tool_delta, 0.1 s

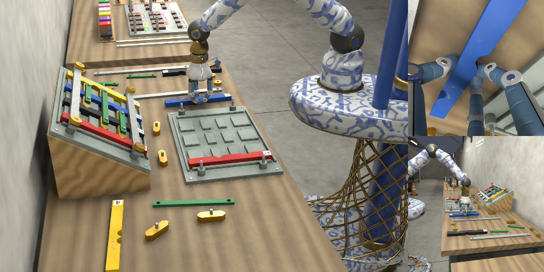R -17 767 1557, 0 100 -2, 25 -2 -97, 15, tips 0 -35 146, 5 3 146, -5 3 146. Base. Camera 784, 0 51 86, 100 0 0

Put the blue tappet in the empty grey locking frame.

R501503479500500500511t500527489i471483473m529483473 B500500500
